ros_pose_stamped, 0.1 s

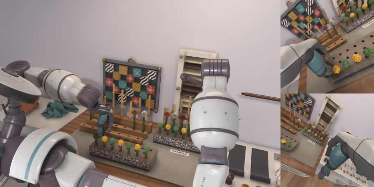R 488 -627 370, 0 0 -100, 100 0 0, 119, tips 21 -14 152, 30 130 154, 6 130 155. L 594 -140 135, -3 1 -100, -100 1 3, 46, tips 21 -23 153, 33 -90 154, 9 -89 154. Base. Camera -540 -725 860, 87 31 -38, 36 -93 5
right_pose: {position: {x: 0.4881, y: -0.6271, z: 0.3702}, orientation: {x: -0.707, y: -0.707, z: 0.000, w: 0.000}}
right_gripper: {position: 0.1190}
right_thumb: {thumb_x: 0.0213, thumb_y: -0.0136, thumb_z: 0.1519}
right_index: {index_x: 0.0299, index_y: 0.1296, index_z: 0.1536}
right_middle: {middle_x: 0.0057, middle_y: 0.1303, middle_z: 0.1545}
left_pose: {position: {x: 0.5940, y: -0.1398, z: 0.1347}, orientation: {x: 0.703, y: -0.711, z: -0.015, w: 0.005}}
left_gripper: {position: 0.0461}
left_thumb: {thumb_x: 0.0207, thumb_y: -0.0233, thumb_z: 0.1532}
left_index: {index_x: 0.0331, index_y: -0.0901, index_z: 0.1541}
left_middle: {middle_x: 0.0091, middle_y: -0.0895, middle_z: 0.1541}
base: {forward: 0.0000, left: 0.0000, turn_left: 0.000}

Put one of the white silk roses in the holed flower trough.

left_pose: {position: {x: 0.5940, y: -0.1398, z: 0.1437}, orientation: {x: 0.703, y: -0.711, z: -0.015, w: 0.005}}
left_gripper: {position: 0.0464}
left_thumb: {thumb_x: 0.0209, thumb_y: -0.0225, thumb_z: 0.1532}
left_index: {index_x: 0.0331, index_y: -0.0904, index_z: 0.1541}
left_middle: {middle_x: 0.0091, middle_y: -0.0898, middle_z: 0.1541}
base: {forward: 0.0000, left: 0.0001, turn_left: 0.000}
